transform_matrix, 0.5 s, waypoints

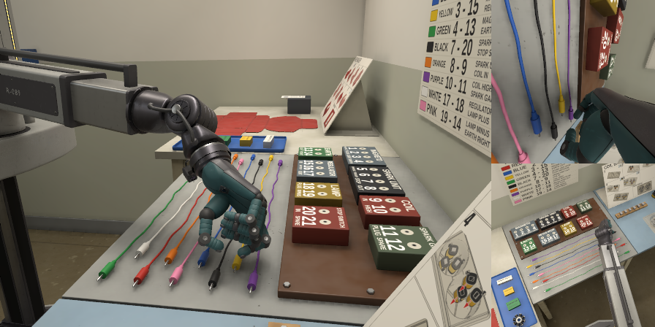R 709 -296 33, -6 -77 -63, 95 15 -28, 5, tips 17 30 104, 18 66 105, 7 36 87, -9 31 79, -18 32 71. Base. Camera 829 -736 314, -20 93 -30, 98 20 -2
matrix: -0.316 0.947 -0.062 0.709 0.615 0.155 -0.773 -0.296 -0.722 -0.283 -0.631 0.033; gripper: 0.005; thumb: 0.017 0.030 0.104; index: 0.018 0.066 0.105; middle: 0.007 0.036 0.087; ring: -0.009 0.031 0.079; little: -0.018 0.032 0.071
base: 0.000 0.000 0.000

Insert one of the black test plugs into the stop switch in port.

matrix: -0.009 0.998 0.061 0.698 0.545 0.056 -0.837 -0.310 -0.839 0.026 -0.544 0.035; gripper: 0.006; thumb: 0.017 0.031 0.104; middle: 0.006 0.036 0.087; ring: -0.009 0.031 0.078
